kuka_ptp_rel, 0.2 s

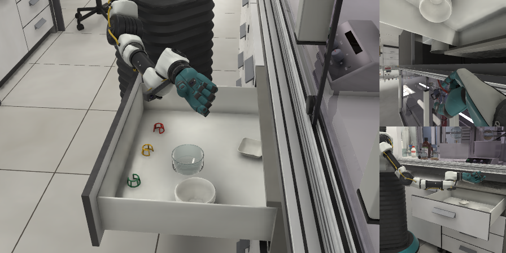R joints 34 24 57 -104 -6 -18, 710 -453 306, 64 -58 50, 74 28 -61, 28, tips 15 18 124, 15 76 125, 6 44 74, -10 40 66, -22 39 60. Torso joints 281. Camera 1294 -947 776, -63 52 -58, 64 77 -1

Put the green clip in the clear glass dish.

PTP_REL {A1 -0.07, A2 -2.34, A3 -2.23, A4 6.89, A5 -10.80, A6 7.30}
GRIP(27.3)
